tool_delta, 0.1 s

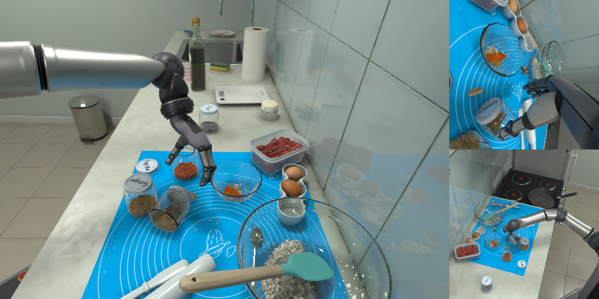R -67 358 421, -29 93 -24, 89 17 -42, 78, tips 13 -6 105, 18 85 105, 3 85 105, -10 85 102. Camera 472, 2 59 81, 100 -3 0

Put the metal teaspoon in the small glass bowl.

R505491520509488484500t500500500i500500500m500500500r500500500
